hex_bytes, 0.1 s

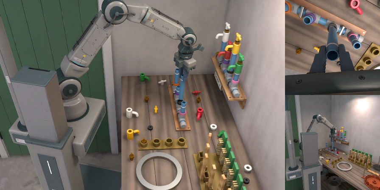R 208 902 1211, 1 100 0, 55 -1 -84, 22. Base. Camera 1898, 1 64 76, 100 -1 0

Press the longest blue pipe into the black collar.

800800800800800800FDF800800800
